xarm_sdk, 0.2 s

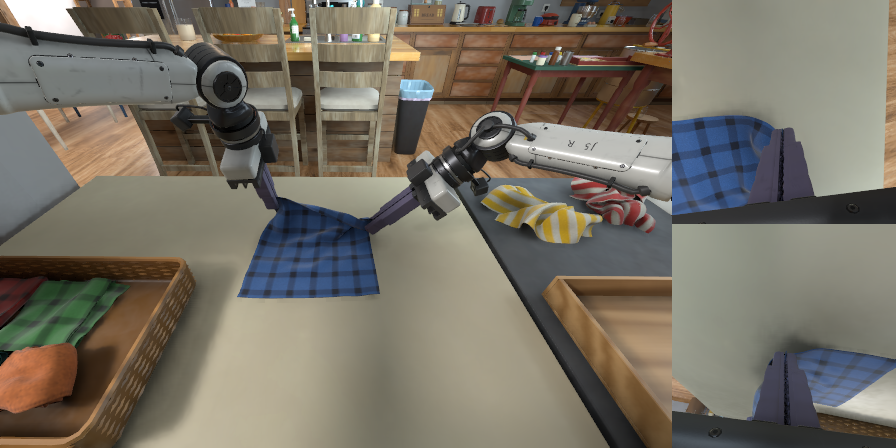R 574 -76 817, 5 67 -74, -100 1 -6, 2. L 608 132 854, 31 -7 -95, 95 0 31, 2. Base. Head 0 40. Camera 155 0 1173, 77 0 -64, 0 -100 0
right.set_servo_cartesian([574.3, -75.5, 817.3, -175.1, 41.8, -87.1])
right.set_gripper_position(13)
left.set_servo_cartesian([608.4, 132.2, 853.8, 162.0, 3.7, 88.5])
left.set_gripper_position(13)
base.move(0.0, 0.0, 0.0)
head.move(0.0, 39.9)

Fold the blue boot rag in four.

right.set_servo_cartesian([567.8, -75.0, 826.5, -181.9, 41.9, -91.7])
right.set_gripper_position(2)
left.set_servo_cartesian([600.6, 134.3, 859.6, 161.8, 3.7, 87.7])
left.set_gripper_position(0)
base.move(-0.1, 0.0, 0.0)
